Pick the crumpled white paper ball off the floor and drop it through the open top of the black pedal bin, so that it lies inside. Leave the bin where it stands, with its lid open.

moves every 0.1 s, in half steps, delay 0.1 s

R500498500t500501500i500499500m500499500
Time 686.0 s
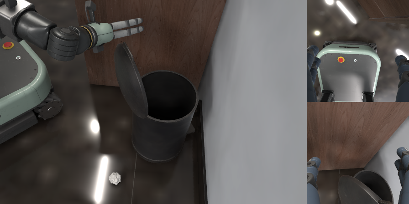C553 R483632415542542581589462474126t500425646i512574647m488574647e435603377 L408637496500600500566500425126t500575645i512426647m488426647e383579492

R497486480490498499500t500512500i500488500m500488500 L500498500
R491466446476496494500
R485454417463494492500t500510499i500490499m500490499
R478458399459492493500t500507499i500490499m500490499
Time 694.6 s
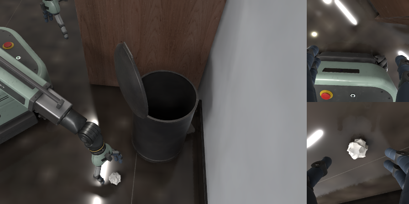C553 R475765358525596486552499585091t500445646i512554647m488554647e440696377 L408700496500600500566500425126t500575645i512426647m488426647e383643492

hold
R510536493t500506500i500496500m500496500
R517572487500498502500t500513500i500488500m500488500
R519582485
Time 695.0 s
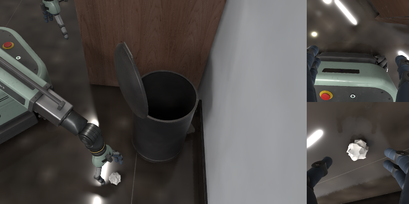C553 R476771357524596486552499585081t500451646i512549647m488549647e442701375 L408700496500600500566500425126t500575645i512426647m488426647e383643492

R515562489500498500500i500488500m500488500
R508534496t500503500i500488500m500488500
Rt500503500i500488500m500488500
R500502500t500507500i500488500m500488500
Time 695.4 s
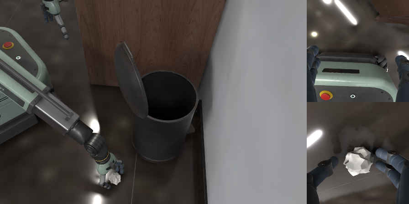C553 R478779355524596486551499586059t500459646i512534647m488534647e444708374 L408700496500600500566500425126t500575645i512426647m488426647e383643492

Rt500511500i500488500m500488500
Rt500512500i500488500m500488500
Rt500512500i500494500m500494500
Rt500513500i500495500m500494500
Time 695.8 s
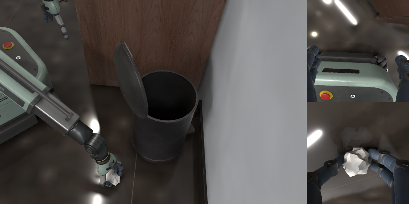C553 R478780355524596486551499586035t500471646i512522647m488523647e444708374 L408701496500600500566500425126t500575645i512426647m488426647e383643492

R502496500t500504499i500496499m500495499
R514476493500496500500t500506498i500491498m500491498
R525450486502492500500t500507497i500490497m500490497
R541422475502488500500i500492498m500492498
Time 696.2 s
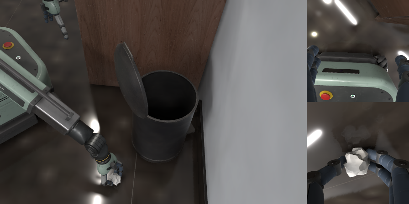C553 R480776354525596487550499587026t500475645i512517646m488518646e446705372 L408701496500600500566500425126t500575645i512426647m488426647e383643492

R550402471502486500500
R556390468500484500500t500505499i500496499
R558384468500484500500
R558384468500482498500
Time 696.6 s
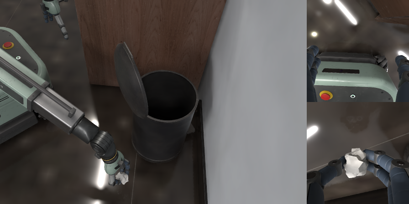C553 R490757349526596490541498591023t500476645i512515646m488516646e453690366 L408701496500600500566500425126t500575645i512426647m488426647e383643492

R556384468502482498500
R554384471500482498500
R554382475500484498500
R555382478500484498500
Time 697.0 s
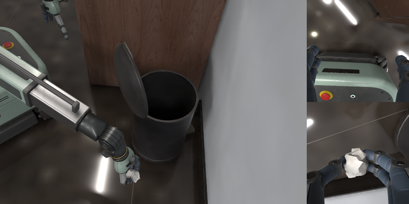C553 R500736343528596493531498595023t500476645i512515646m488516646e462673360 L408701496500600500566500425126t500575645i512426647m488426647e383643492

R555380480500482498500
R555380484498482498500
R555380488496482498500
R556382496496484498500
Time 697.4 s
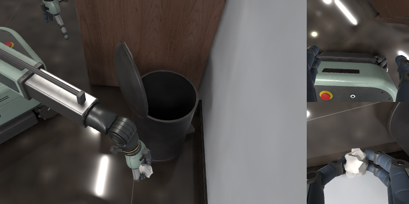C553 R510715340529596496520498598022t500476645i512515646m488516646e471656355 L408701496500600500566500425126t500575645i512426647m488426647e383643492

R556382502496484498500
R557382508494484498500
R557380512494484498500
R555382521492484499500
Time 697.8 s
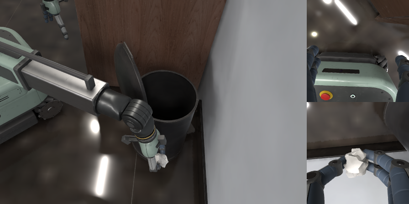C553 R521694341530595496510501600022t500476645i512515646m488516646e480638355 L408701496500600500566500425126t500575645i512426647m488426647e383643492

R556382529492486499500
R555386541492486501500
R551390553492488501500
R546398567492490501500
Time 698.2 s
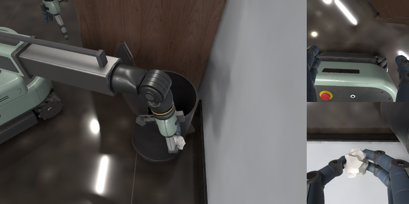C553 R531673348530595494501506600022t500476645i512515646m488516646e490620361 L408701496500600500566500425126t500575645i512426647m488426647e383643492

R541408584492492501500
R532424600492494501500
R523438613492496501500
R512456622492498499500
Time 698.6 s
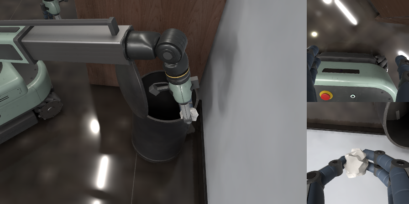C553 R537659365530595490497512599022t500476645i512515646m488516646e496608377 L408701496500600500566500425126t500575645i512426647m488426647e383643492

R502474626492498499500
R490494629492500499500
R482510627
R476534620494502498500
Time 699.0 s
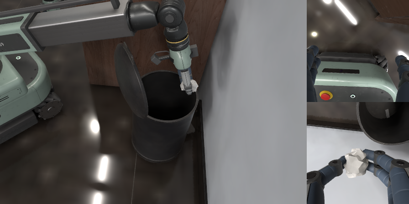C553 R536657387531594485497516599022t500476645i512515646m488516646e494607400 L408701496500600500566500425126t500575645i512426647m488426647e383643492

R473554608
R476564588
R480562565
R489542541
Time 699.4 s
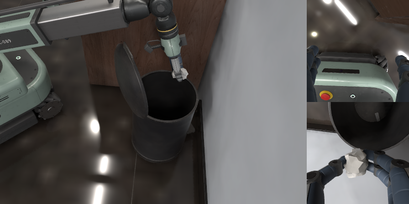C553 R532667404532593483498518598022t500476645i512515646m488516646e488617415 L408701496500600500566500425126t500575645i512426647m488426647e383643492

R493518518
hold
hold
R500496500t500504499i500498500
R498492502t500493503i500509504m500508503
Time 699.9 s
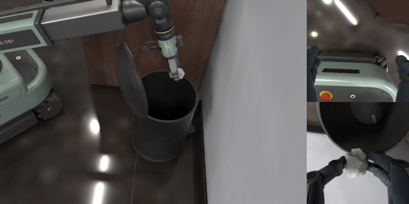C553 R531670407532593484497518598022t500476645i512515646m488516646e488619417 L408701496500600500566500425126t500575645i512426647m488426647e383643492

R489476517510508497500t500469506i500533506m500533506
R478460533520516495500t500456502i500553501m500553501
R469450546526522494500t500460497i500546497m500545497
R465448550526524496500i500528494m500528494
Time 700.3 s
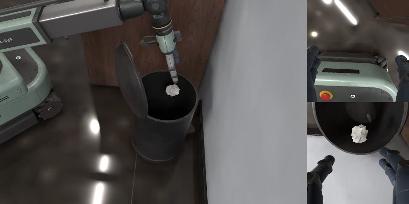C553 R528664412533594490506509599111t500435649i512563651m488563650e484614418 L408701496500600500566500425126t500575645i512426647m488426647e383643492

R465448552526526500500t500489496m500511496
R463448552526526502500t500496498
R461448555526526504500
R459448555526526506500
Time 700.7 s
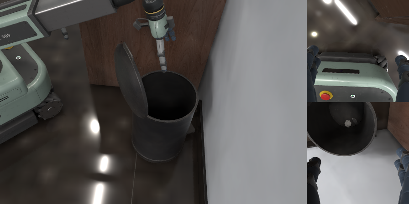C553 R521655421532595500522493597126t500425646i512573647m488574647e479606421 L408701496500600500566500425126t500575645i512426647m488426647e383643492

R457450553525526510500
R459454549523526511500
R472470534515518509500
R487484517
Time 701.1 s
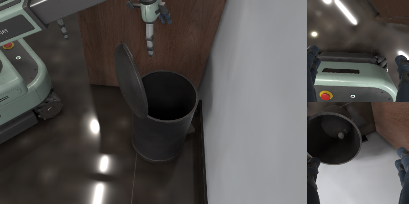C553 R514647430527596509537481591126t500425645i512574647m488574646e475599424 L408701496500600500566500425126t500575645i512426647m488426647e383643492

hold
hold
hold
hold
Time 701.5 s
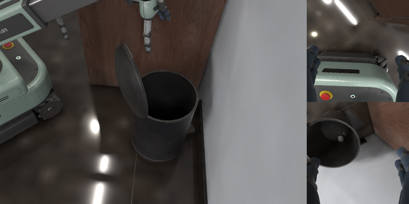C553 R514647431526596509538481590126t500425645i512574647m488574646e475599424 L408701496500600500566500425126t500575645i512426647m488426647e383643492

hold
hold
hold
hold
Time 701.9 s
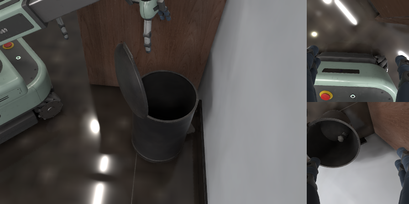C553 R514647431526596509538481590126t500425645i512574647m488574646e475599424 L408701496500600500566500425126t500575645i512426647m488426647e383643492

hold
hold
hold
hold
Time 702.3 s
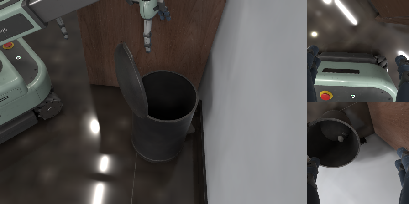C553 R514647431526596509538481590126t500425645i512574647m488574646e475599424 L408701496500600500566500425126t500575645i512426647m488426647e383643492

done
